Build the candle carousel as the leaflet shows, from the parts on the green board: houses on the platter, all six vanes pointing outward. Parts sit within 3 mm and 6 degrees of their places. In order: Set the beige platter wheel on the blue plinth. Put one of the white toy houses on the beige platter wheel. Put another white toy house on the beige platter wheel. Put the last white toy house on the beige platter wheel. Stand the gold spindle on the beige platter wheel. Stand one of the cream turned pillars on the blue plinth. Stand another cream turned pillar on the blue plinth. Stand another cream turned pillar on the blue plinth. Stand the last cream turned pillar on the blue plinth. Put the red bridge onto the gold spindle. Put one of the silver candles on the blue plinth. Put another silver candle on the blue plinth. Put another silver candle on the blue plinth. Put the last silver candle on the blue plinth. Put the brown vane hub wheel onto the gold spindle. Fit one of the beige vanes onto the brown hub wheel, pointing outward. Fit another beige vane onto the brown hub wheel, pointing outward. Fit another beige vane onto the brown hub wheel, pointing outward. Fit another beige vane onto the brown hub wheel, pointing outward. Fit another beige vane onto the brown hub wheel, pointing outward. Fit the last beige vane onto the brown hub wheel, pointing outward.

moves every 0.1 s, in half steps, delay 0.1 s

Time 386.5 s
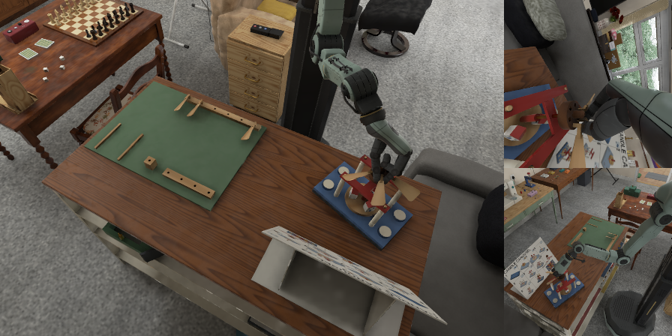C555 R597685371486584447590489458000t519545649i522567650m508553581r487550572e571668491

R500502500m500500501
R500506500r500500501
R500508500
Rt502504499
R500500500t503505499i501494498
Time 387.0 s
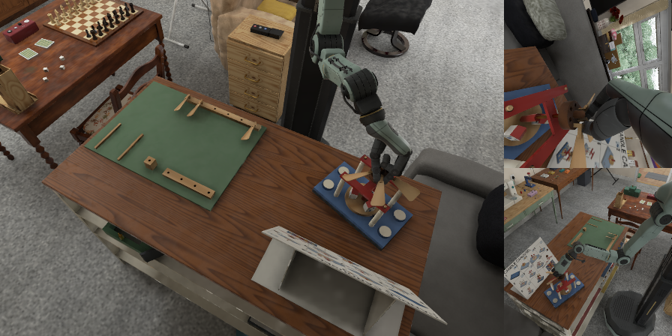C555 R597686371486584447590489458000t518545649i522567650m508553582r487550573e571668491

Rm500500499r500500499
Rm500500498
Rr500501498
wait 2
Rt502506498i501493498m500500499
R500502500500504500500t502507498i501492498m500500498r500500499
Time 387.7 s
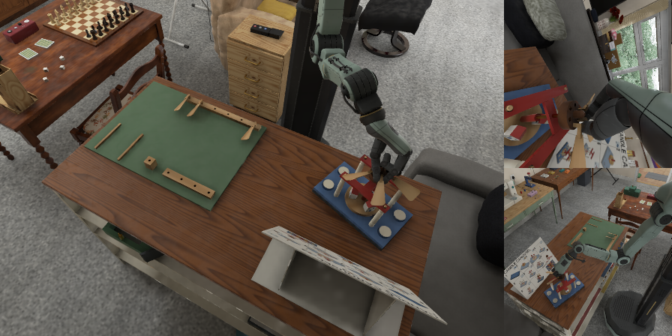C555 R597685371486584447590489458000t519545649i522567650m508553580r487551571e571668491

R498500500500512500500t502508498m500501497r500500498
R496500502500522500500i501492497r500501498
R496502504500530500500m500501498r500501498
R496502504498536500500
R496502504498536500500
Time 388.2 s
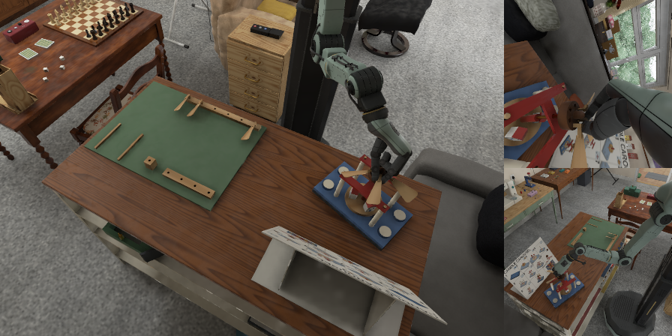C555 R595686372478584450583489445000t519546649i522567650m508554577r487552569e572669493

R496502504500536502500
R496502504500536502500
R496502504500536500500
R496502506500538500500
R496502506500538502500
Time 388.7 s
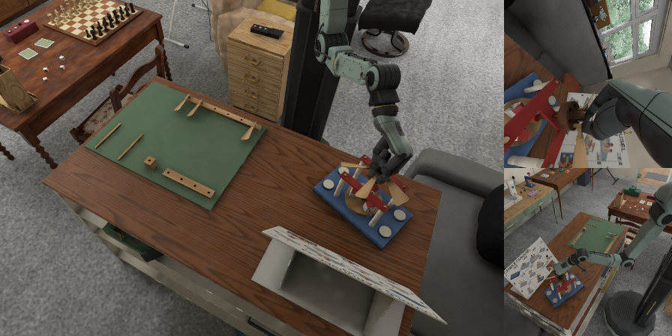C555 R594686373464584459562489423000t518546649i522567650m508554576r487552568e576669496

R498502506498536502500
R498502506498536500500t504507498m500500499r500500499
R498502506500536500500
R498502506500536502500
R500502504500536502500
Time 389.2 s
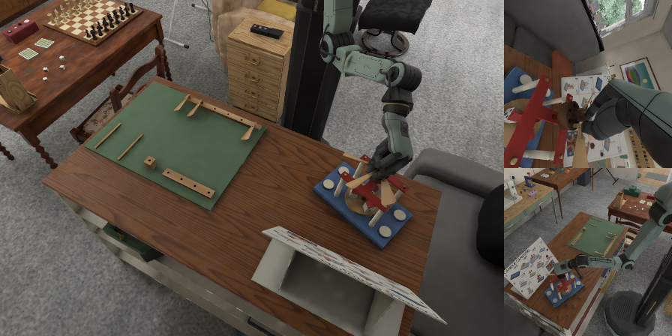C555 R592686376452584475529488405000t519546649i522567650m508554576r487552567e581668494

R500502506500538500500
R500502506500538500500
R500502506502536502500
R502502506502536502500
R502502506500538500500
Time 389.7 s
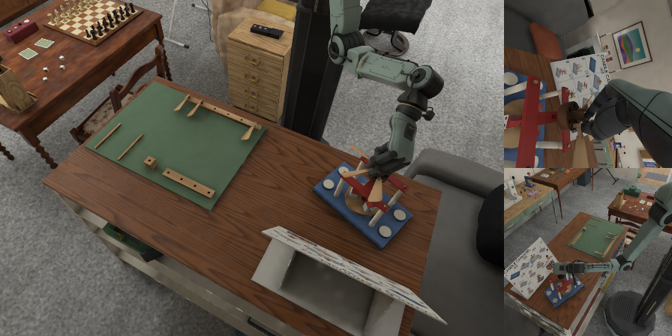C555 R591686378446584493496489401000t519546649i522567650m508554576r487552567e587664488

R502502506500536500500
R502502506500536502500
R504502506500536502500
R504502504500536500500
R504502504502536500500
